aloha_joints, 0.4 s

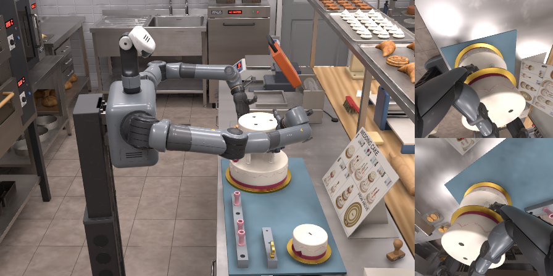R joints 78 25 -74 45 -48 73 -83, 615 133 279, -30 95 -13, 0 -14 -99, 96, tips 17 -37 106, 32 130 106, 6 131 108, -20 131 104. L joints 20 84 -19 104 124 -64 124, 567 285 278, 33 -94 -12, 8 -10 99, 96, tips 17 37 106, 32 -131 106, 6 -131 107, -21 -132 104. Torso joints 814. Base. Camera 148 -1612 1138, 10 89 -45, 99 -12 -2
[0.356, 1.473, -0.324, 1.821, 2.171, -1.119, 2.162, 1.00, 0.017, 0.037, 0.106, 0.032, -0.131, 0.106, 0.006, -0.131, 0.107, -0.021, -0.132, 0.104, 1.355, 0.439, -1.300, 0.784, -0.840, 1.275, -1.448, 1.00, 0.017, -0.037, 0.106, 0.032, 0.130, 0.106, 0.006, 0.131, 0.108, -0.020, 0.131, 0.104, 0.814, 0.000, 0.000, 0.000]

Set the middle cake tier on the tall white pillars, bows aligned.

[0.350, 1.476, -0.313, 1.836, 2.187, -1.106, 2.166, 1.00, 0.017, 0.037, 0.106, 0.031, -0.122, 0.112, 0.006, -0.131, 0.108, -0.019, -0.124, 0.109, 1.350, 0.439, -1.291, 0.805, -0.831, 1.267, -1.443, 1.00, 0.017, -0.037, 0.106, 0.031, 0.120, 0.113, 0.006, 0.131, 0.108, -0.020, 0.127, 0.107, 0.815, 0.000, 0.000, -0.001]
